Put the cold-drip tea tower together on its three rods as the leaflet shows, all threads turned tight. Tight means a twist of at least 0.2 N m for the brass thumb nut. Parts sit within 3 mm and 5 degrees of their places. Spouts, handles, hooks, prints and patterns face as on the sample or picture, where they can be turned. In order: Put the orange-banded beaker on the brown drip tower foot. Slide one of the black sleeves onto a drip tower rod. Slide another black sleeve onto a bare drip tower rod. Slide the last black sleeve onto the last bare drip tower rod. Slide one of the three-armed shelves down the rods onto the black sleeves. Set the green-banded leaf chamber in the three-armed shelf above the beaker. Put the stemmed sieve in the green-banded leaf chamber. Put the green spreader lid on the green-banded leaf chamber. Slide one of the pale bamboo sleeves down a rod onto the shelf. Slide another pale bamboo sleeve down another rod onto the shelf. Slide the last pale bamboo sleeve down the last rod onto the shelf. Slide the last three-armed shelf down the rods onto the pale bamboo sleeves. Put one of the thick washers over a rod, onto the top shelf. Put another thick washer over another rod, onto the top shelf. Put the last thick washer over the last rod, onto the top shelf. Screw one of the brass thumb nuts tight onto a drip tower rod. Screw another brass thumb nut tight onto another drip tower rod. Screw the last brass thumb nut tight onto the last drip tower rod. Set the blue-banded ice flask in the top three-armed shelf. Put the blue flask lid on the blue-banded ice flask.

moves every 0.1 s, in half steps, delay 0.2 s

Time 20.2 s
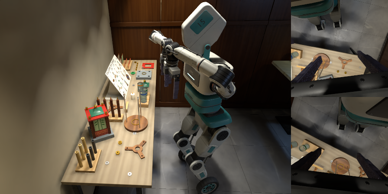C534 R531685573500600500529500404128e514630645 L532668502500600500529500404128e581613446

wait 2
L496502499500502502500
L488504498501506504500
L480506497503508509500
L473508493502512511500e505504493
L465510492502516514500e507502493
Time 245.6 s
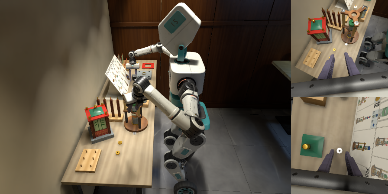C534 R460757691499598479400500506040e529668685 L476677473477587544589500545036e548660417

R499538492
R499520496
R498508498
hold
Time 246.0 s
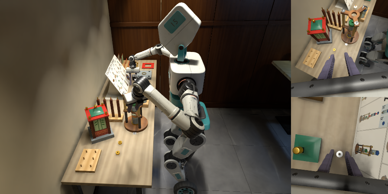C534 R460765689499598480400500506040e527671684 L476677473477587544589500545036e548660417

R500500500
R500500500500500500469
hold
hold
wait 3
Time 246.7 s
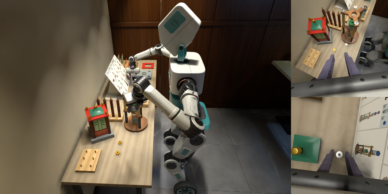C534 R460766689499598480400500506034e527671684 L476677473477587544589500545036e548660417

hold
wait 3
R500488500
R502476498
R505456495500498500500
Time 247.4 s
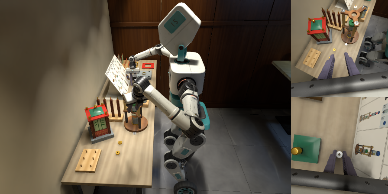C534 R460766689499598480400500506021e528670684 L476677473477587544589500545036e548660417

R510440488500496500500
R522428469498494500500
R535422453498494500500
R542422444500494500500
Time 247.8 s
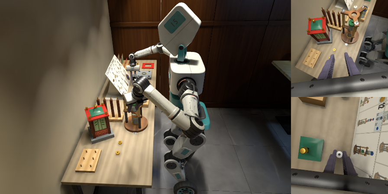C534 R461755687499598480400500504021e534665687 L476677473477587544589500545036e548660417

R545426439500494498500
R546428437498494498500
R545428439498494498500
R545428439498494498500
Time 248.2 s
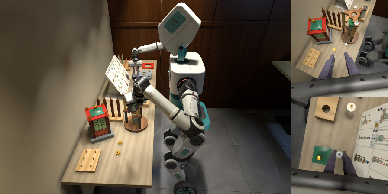C534 R470738675499598481400499499021e547662691 L476677473477587544589500545036e548660417

R546428437498492498500
R546428437
R544428437496494497500
R544428437496492497500
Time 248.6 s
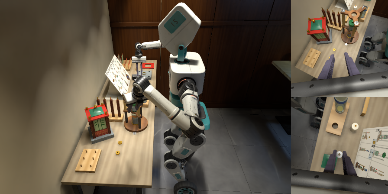C534 R480722661500598481400499494021e554661692 L476677473477587544589500545036e548660417

R546428437498492498500
R546428437498494498500
R544428435498494498500
R544428437498494498500e485476495
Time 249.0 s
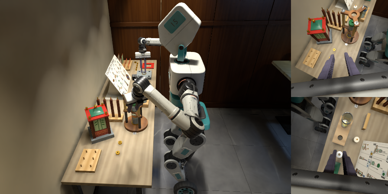C534 R490706648501598480401499490021e555659692 L476677473477587544589500545036e548660417

R543428439498494500500e485470495
R538436446498494500500
R532450455
R520468469498496498500
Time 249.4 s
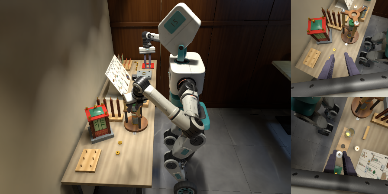C534 R500691635501598481401499486021e552654691 L476677473477587544589500545036e548660417

R511482484
R503492492
hold
R500500500
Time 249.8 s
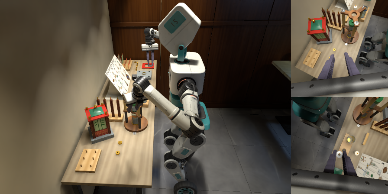C534 R504685629503598480401500484021e549651691 L476677473477587544589500545036e548660417

hold
hold
B500500506
B500500516
B500500528
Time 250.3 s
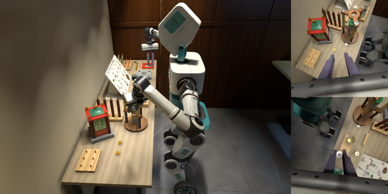C534 R504684629503598480401500483021e548651690 L476677473477587544589500545036e549660417

R498500498 L500500498 B500500539
L502500498 B500500549
B500500557
B500500565
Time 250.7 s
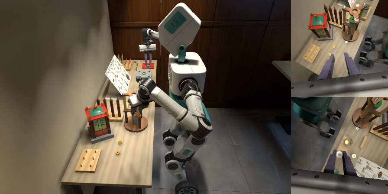C534 R497685622505598480403500474021e533651687 L484677464473587542584500554036e564661415

L500500498 B500500570
B500500574
B500500577
B500500578
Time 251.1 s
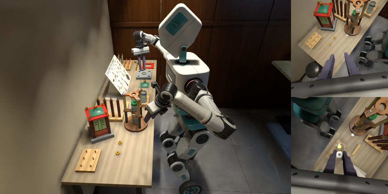C534 R484685606509598482411500455021e506651676 L504677448465587535572500570036e594661417

R500498498 B500500576
B500500572
R500500500 B500500568
B500500561
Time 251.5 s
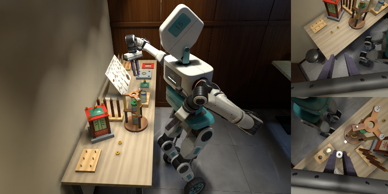C534 R475684584513598485424500436021e479651657 L531677435458587526553500585036e625661426

B500500553
B500500544
B500500535
R500500502 L498500502 B500500524
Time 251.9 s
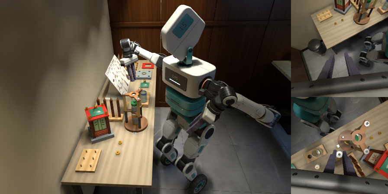C534 R471684566515598487436500423021e463651641 L553677430454587518538500593036e645661437

B500500512
R500500502
L498500500
hold
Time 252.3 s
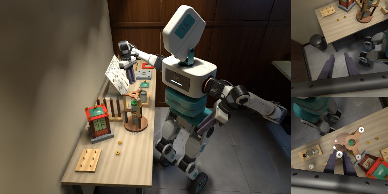C534 R471684560516598488441500419021e460651636 L560677429453587516532500595036e651661440

hold
R502500500
R514506498500498500500
R531514495500496500500
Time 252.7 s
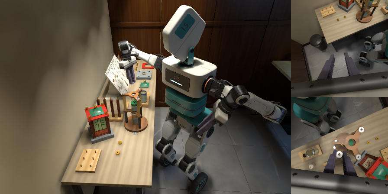C534 R471684560516598488441500419021e460651636 L560677429453587516532500595036e650660440

R539518495500494500500
R539518495500494500500
R527512497
R513504498500498498500
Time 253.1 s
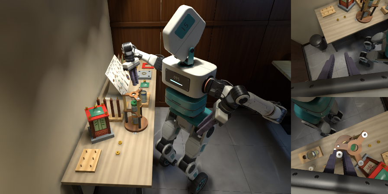C534 R478688559516598489444499417021e460651636 L560677429453587516532500595036e650660440

hold
hold
hold
R502500498
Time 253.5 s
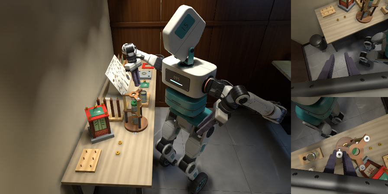C534 R480689559517598489445500417021e459651635 L560677429453587516532500595036e650660440

R507502497
R509502495
R509502495
R509502495
R507504495
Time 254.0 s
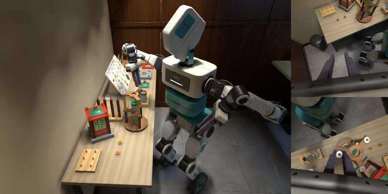C534 R481689558517598489445500416021e459651635 L560677429453587516532500595036e650660440

R507506495
R505506497
R502508498
R502510500
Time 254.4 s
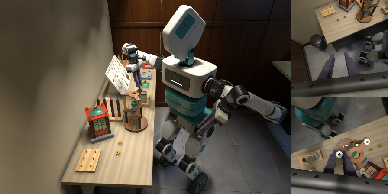C534 R483690557517598489445500417021e459650634 L560677429453587516532500595036e650660440

R502510500
R500510498
R498510498
R496510497
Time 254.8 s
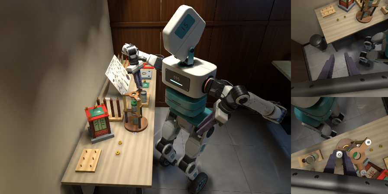C534 R483692557517598489445500417021e459651634 L560677429453587516532500595036e650660440

R497510495
R497512495
R499512496
R499510496498500502500
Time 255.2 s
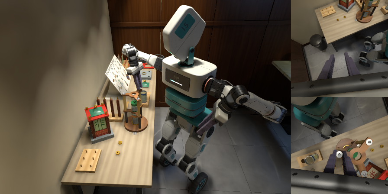C534 R483694557517598490445501416021e458652634 L560677430453587516532500595036e650660440

hold
hold
hold
R500500500500500500500
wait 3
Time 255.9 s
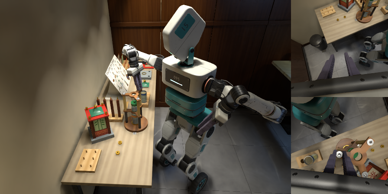C534 R483696557517598489445500416021e459652635 L560677429453587516532500595036e650661440

R500500498500500500510
R500500498500500500507
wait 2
R500500502
R501500508
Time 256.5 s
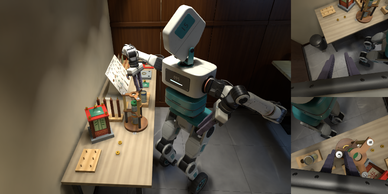C534 R483696557517598489445500416028e459652634 L560677429453587516532500595036e650660440

R504500511498500500500
hold
R502500502500500500508
R498500498
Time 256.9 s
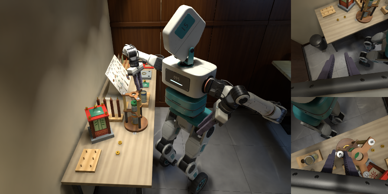C534 R483696558517598488445499417028e460653636 L560677429453587516532500595036e650660440

R499500496
hold
hold
hold
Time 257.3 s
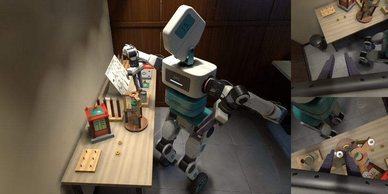C534 R483696558517598489445500416036e459653636 L560677429453587516532500595036e650660440

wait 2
R496484501
R493466503
R495458503
R496458501
R493460495502500502500
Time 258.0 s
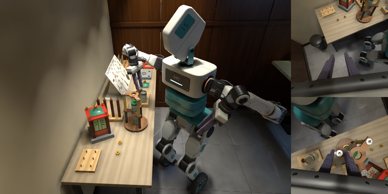C534 R482691558517598489445500416036e459651635 L560677429453587516532500595036e650660440

R489466482502500502508
R477480455502500502500
R465498433502500502500
R457512419503500505500e474472430
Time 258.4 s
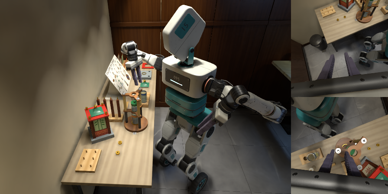C534 R480683555515598489445499416036e456646628 L560677429453587516532500595036e650660440

R454518413e477474425
R453520409501500504500e479478421
R451522408501500504500
R451522410501500506500
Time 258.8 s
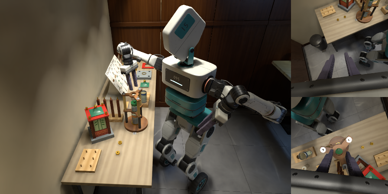C534 R471685537514599492445501416044e450641611 L560677429453587515532500595036e650660440

R451524410
R453528411499500504500
R452536414501500506500
R455550421501500506500e501506425
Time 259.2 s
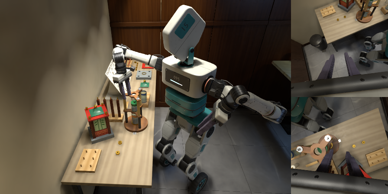C534 R461690518511599494445501416044e448640593 L560677429453587515532500595036e650660440

R460564426501498506500
R466576437501498506500
R472586450501500506500
R480594464501500506500
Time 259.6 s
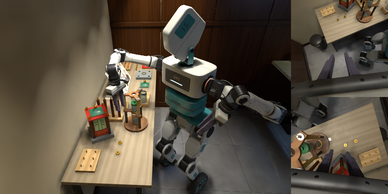C534 R451704499507600496446501416044e448644577 L560677429453587516532500595036e650661440

R486600477501500506500
R492604488501500504500
R495604495501500504500
R498604498501500504500
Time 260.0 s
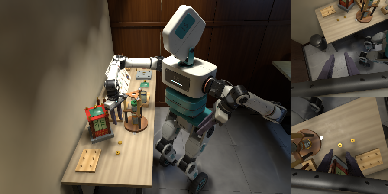C534 R448723494504600498446500416044e448653570 L560677429453587516532500595036e650661440

R500600500501500504500e500540486
R500586500e502532488 Le500500500
R500570500499500504500
R500548500
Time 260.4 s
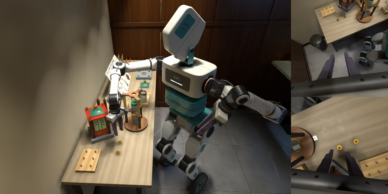C534 R448745494501600500446501416044e448662567 L560677429453587516532500595036e651660440

R500524500
hold
R500502500
hold
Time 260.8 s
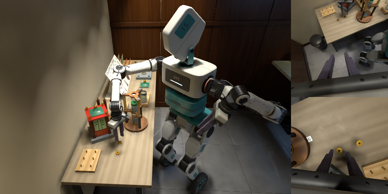C534 R448754494500600499446500416044e449665566 L560677429453587516532500595036e650661440

hold
R498516502
R495536503502500500500
R496550501
R500552500
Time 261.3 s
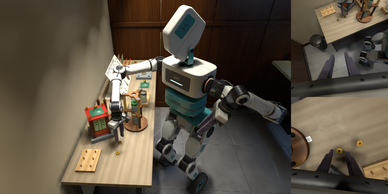C534 R447756494500600500446500416044e449667566 L560677429453587516532500595036e650661440

R500536500
R500518500
R500506500
hold
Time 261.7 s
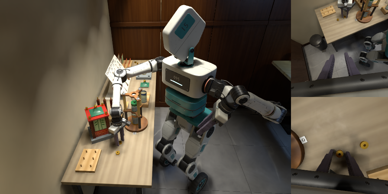C534 R447765494500600500446500416044e450672564 L560677429453587516532500595036e650661440

R500500500500500500466
hold
hold
hold
hold
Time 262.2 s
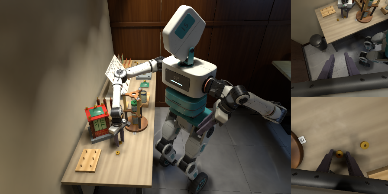C534 R447766494500600500446500416042e450672564 L560677429453587516532500595036e650661440

hold
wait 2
R500488500
R500474502500496500500
R502450502500486500500
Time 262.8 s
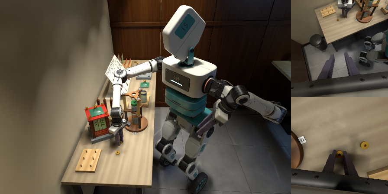C534 R447766494500600500446500416025e450671564 L560677429453587516532500595036e650661440

R503428505500478500500
R508408510500472500500
R515398517500468500500
R523396522502464498500
